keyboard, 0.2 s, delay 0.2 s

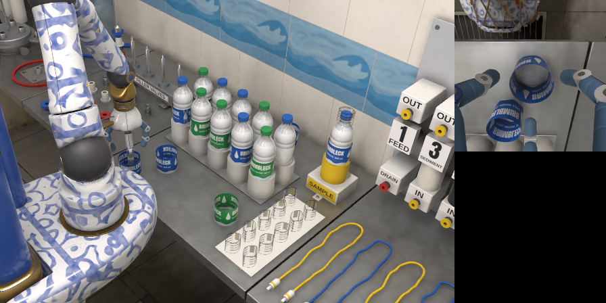R -251 939 1178, 0 100 -2, -25 2 97, 84, tips 0 -50 147, 43 25 147, -43 25 147. Base. Camera 1027, 2 62 78, 100 -4 0

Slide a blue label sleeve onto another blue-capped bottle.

-
